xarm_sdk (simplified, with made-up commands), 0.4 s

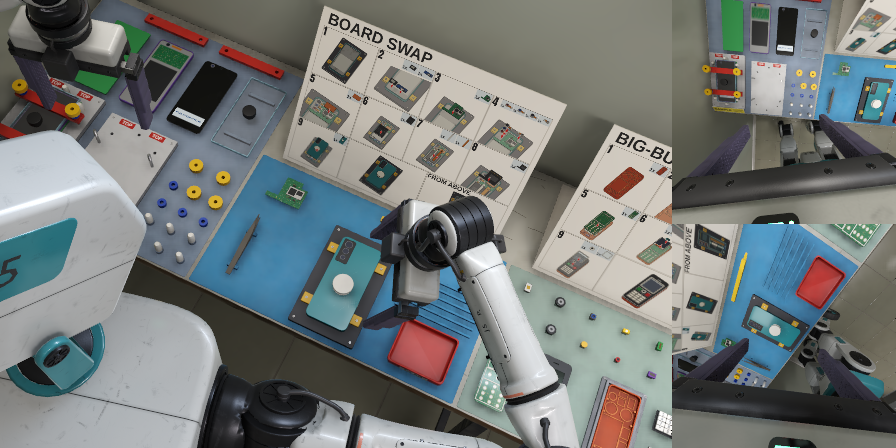R 322 -328 1030, 6 28 -96, -99 -11 -9, 128. L 428 105 1168, 0 0 -100, 0 -100 0, 128. Base. Camera -85 -278 2031, 43 2 -90, 20 -98 7
right.set_servo_cartesian([321.7, -328.4, 1030.2, -174.5, 15.7, -82.0])
right.set_gripper_position(850)
left.set_servo_cartesian([427.6, 105.5, 1167.5, 180.0, 0.0, 0.0])
left.set_gripper_position(850)
base.move(0.0, 0.0, 0.0)

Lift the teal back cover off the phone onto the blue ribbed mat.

right.set_servo_cartesian([335.8, -299.4, 1001.6, -179.6, 13.9, -92.0])
left.set_servo_cartesian([427.6, 105.2, 1167.5, 180.0, 0.0, 0.0])
